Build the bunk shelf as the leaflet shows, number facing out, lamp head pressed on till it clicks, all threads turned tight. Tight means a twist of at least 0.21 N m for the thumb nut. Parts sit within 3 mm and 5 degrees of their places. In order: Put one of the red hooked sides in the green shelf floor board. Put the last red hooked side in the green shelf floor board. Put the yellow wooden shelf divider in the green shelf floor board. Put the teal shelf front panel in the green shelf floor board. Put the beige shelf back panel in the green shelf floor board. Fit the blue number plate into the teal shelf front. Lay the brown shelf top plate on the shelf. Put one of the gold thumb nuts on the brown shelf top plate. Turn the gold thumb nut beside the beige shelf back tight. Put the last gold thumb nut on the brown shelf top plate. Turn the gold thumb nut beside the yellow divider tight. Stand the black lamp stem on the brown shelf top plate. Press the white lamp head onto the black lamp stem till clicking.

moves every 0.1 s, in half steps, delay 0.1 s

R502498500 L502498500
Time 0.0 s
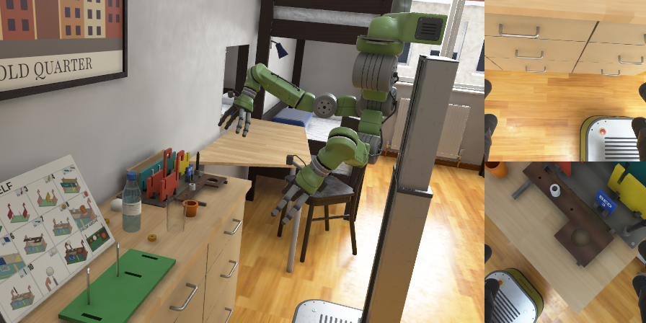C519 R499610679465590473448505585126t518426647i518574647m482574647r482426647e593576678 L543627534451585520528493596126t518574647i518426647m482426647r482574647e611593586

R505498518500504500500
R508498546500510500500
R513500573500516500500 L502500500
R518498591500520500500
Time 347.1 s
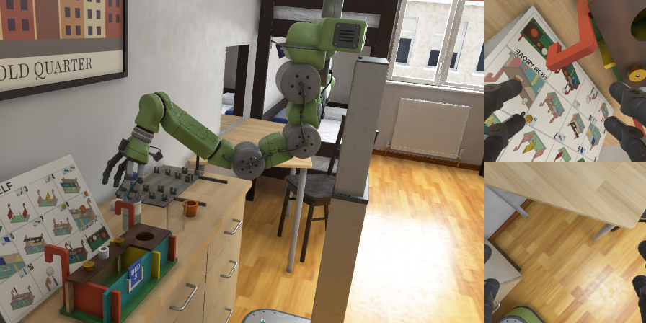C519 R588616775475590536588505548126t518426647i518574647m482574647r482426647e581571680 L423620526464590474565503424077t519546646i518453647m482454647r482547647e514600547

L503496532517470515500
L505496532517470515500
L505496530517470515500
L505494530519470517500
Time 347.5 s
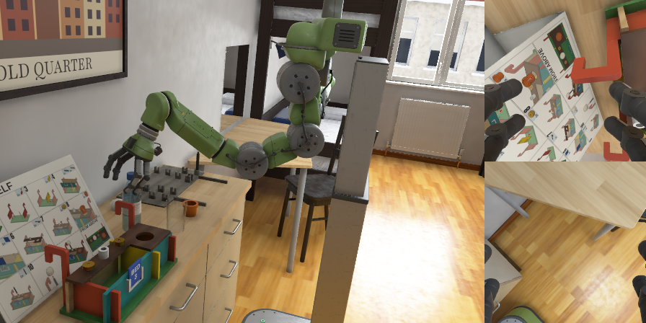C519 R588616775475590536588505548126t518426647i518574647m482574647r482426647e581571680 L423620535459588476580522444077t519546646i518453647m482454647r482547647e518600549

L507494530519470517500
L509494530519470515500
L509494530519470515500
L507494530521472513500
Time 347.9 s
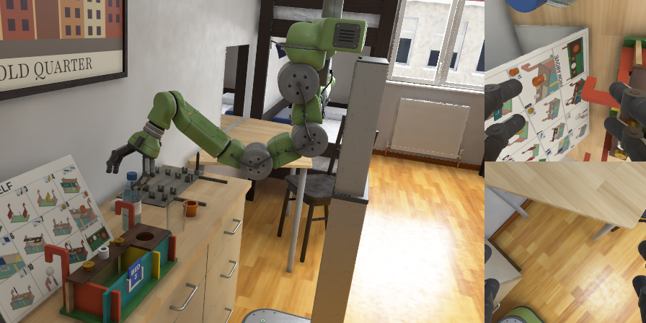C519 R588616776475590536588505548126t518426647i518574647m482574647r482426647e581571680 L424618542454586478587538468077t519546646i518453647m482454647r482547647e521600551

L509496530521472513500
L509496530521472513500
L509494528523470513500
L511494529523472513500
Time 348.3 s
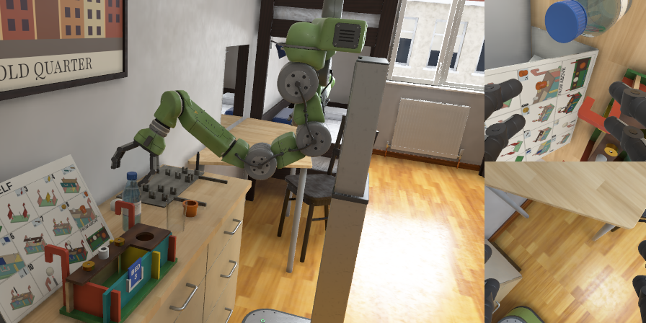C519 R588616776475590536588505548126t518426647i518574647m482574647r482426647e581571680 L426617549450584481586550493077t519546646i518453647m482454647r482547647e525600552

L511494529523472513500
L511494529523472513500
L511494527524472511500
L513496527524474511500
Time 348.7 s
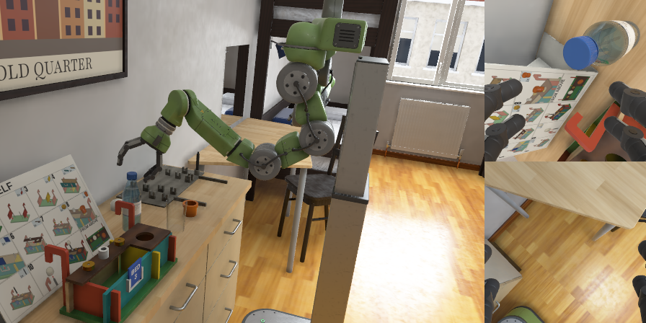C519 R588616776475590536588505548126t518426647i518574647m482574647r482426647e581571680 L428616556445582485580557521077t519546646i518453647m482454647r482547647e529601552

L513494525524474511500
L509496520520480507500e510506500
L507496512514486505500e506504500
L504498504508494502500e504502500
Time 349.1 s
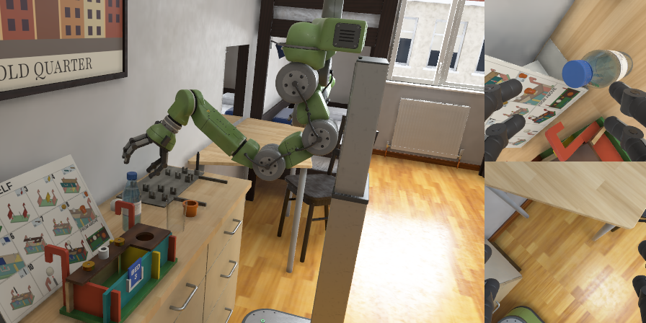C519 R588617776475590536588505548126t518426647i518574647m482574647r482426647e581571680 L429615561443581487571557541077t519546646i518453647m482454647r482547647e531601552

hold
hold
L500500498500500500500
hold
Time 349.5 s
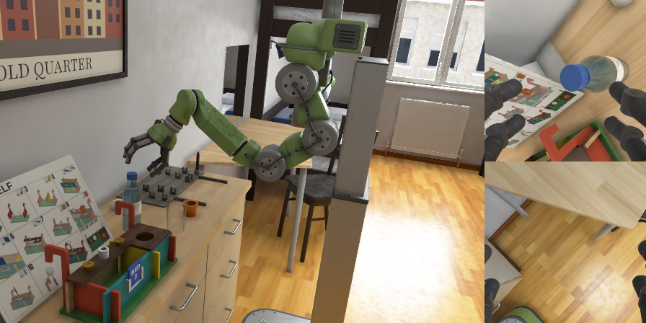C519 R588616776475590536587505548126t518426647i518574647m482574647r482426647e581572680 L430615562442581488570556545077t519546646i518453647m482454647r482547647e531601552

B500499500
B500492500
B500480500
B500466501
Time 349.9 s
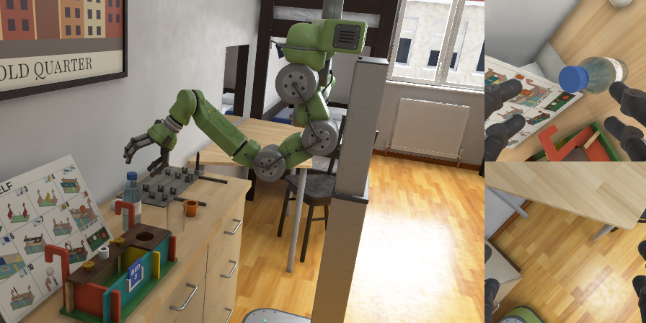C519 R588616776475590537588505548126t518426647i518574647m482574647r482426647e582572681 L430615563442581489570556545077t519546646i518453647m482454647r482547647e532601553

B501457501
B501453500
B501456500
B500465501
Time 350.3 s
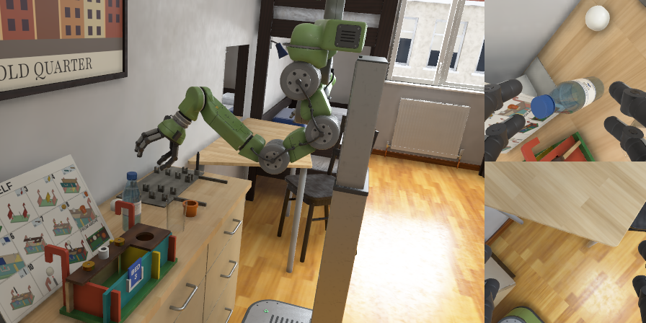C519 R594617798475590536587505548126t518426647i518574647m482574647r482426647e587572701 L436614585442581488569557544077t519547646i518453647m482454647r482547647e537601574

B500478501
hold
hold
hold
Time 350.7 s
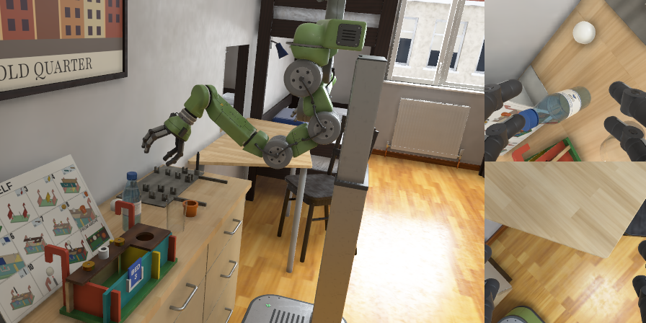C519 R595617803475590536587506548126t518426647i518574647m482574647r482426647e588572706 L438615589442581488569557545077t519547646i518453647m482454647r482547647e539601579

hold
hold
hold
hold
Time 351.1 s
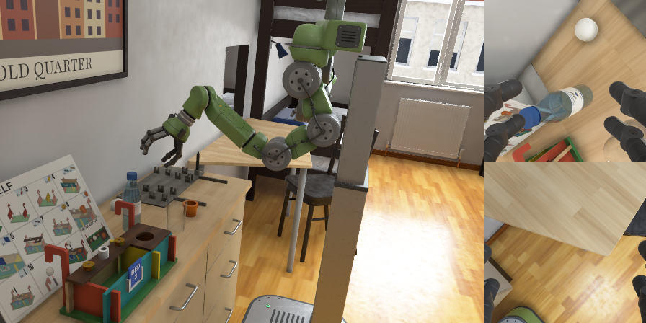C519 R594616802475590536587505548126t518426647i518574647m482574647r482426647e588572707 L437615588442581488569556545077t519547646i518453647m482454647r482547647e539601579

hold
hold
hold
L504508508508494498500e510488500
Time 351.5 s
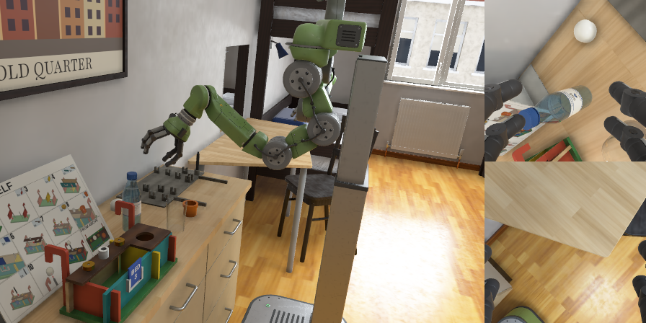C519 R595616802475590536587505548126t518426647i518574647m482574647r482426647e588572707 L437615588442581488569556545077t519547646i518453647m482454647r482547647e539601579

L509518524514488499500e512488501
L512528537520482499500e514498501
L516536541526478499500e514508499
L518540541530476499500e520508497
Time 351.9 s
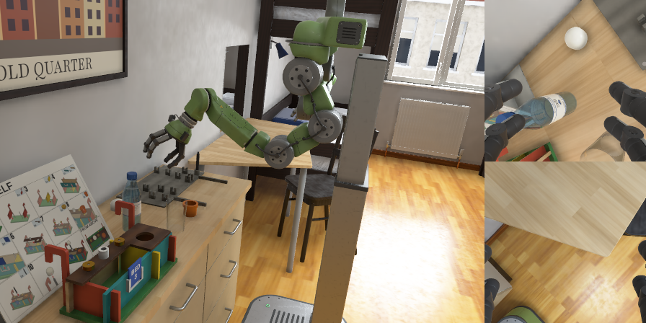C519 R595617802475590536587505548126t518426647i518574647m482574647r482426647e588571706 L439619594444582492565550558077t519547646i518453647m482453647r482547647e541600579

L522542535530476501500e528510493
Re500498500 L527544529530476503500e537516490
L531546526530476505500
L535548520530476507500
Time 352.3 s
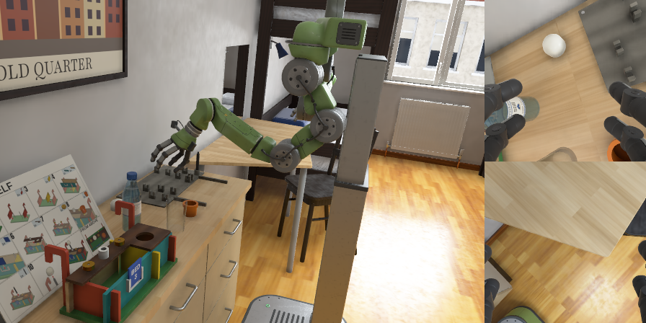C519 R594616802475590536587505548126t518426647i518574647m482574647r482426647e588570706 L445630603443582500549534580077t519547646i518453647m482453647r482547647e549603577

L539548512528476509500
L542548504528476509500
L544550498527476511500
L545548490525476513500
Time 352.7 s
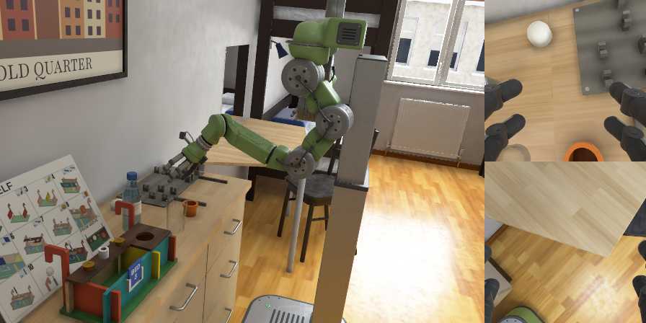C519 R595617802475590536587505548126t518426647i518574647m482574647r482426647e588570706 L453640605437577506531519593077t519547646i518453647m482453647r482547647e562606571

L545544484525476515500
L545540480523476517500
L543538478521478517500
L533530480517482515500
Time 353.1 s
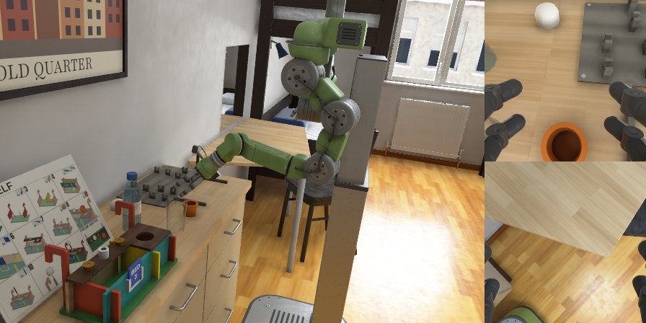C519 R595616802475590536587505548126t518426647i518574647m482574647r482426647e588570706 L461648602428569506515507599077t519547646i518453647m482453647r482547647e573605565

L523522485511486511500
L510512492
L502504496502498502500
hold
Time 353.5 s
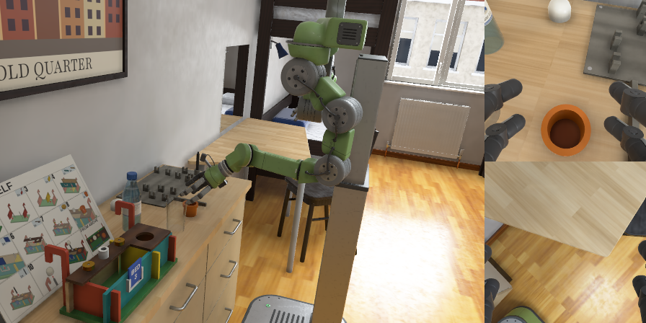C519 R595616802475590536587505548126t518426647i518574647m482574647r482426647e588570706 L465652600424564505507500600077t519547646i518453647m482453647r482547647e580604559

hold
L500500498
R500498498
hold
L498502500
hold
L498500498
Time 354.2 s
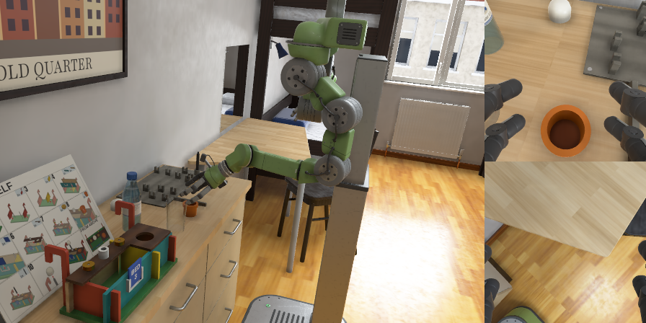C519 R595616802475590536587505548126t518426647i518574647m482574647r482426647e588570707 L465652600423564505506500600077t519547646i518453647m482453647r482547647e580604560

hold
hold
L500514500
L500530500
